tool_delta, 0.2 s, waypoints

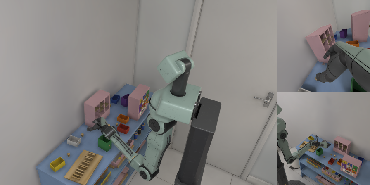R -244 1256 1351, -77 57 28, 33 -1 94, 45, tips 19 12 149, 20 100 150, 8 53 90, -14 48 80. Base. Camera 1375, 4 57 82, 100 -8 0

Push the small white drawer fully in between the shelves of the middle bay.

R504455528501487500500t500500500i500500500m500500500r500500500 B500500500
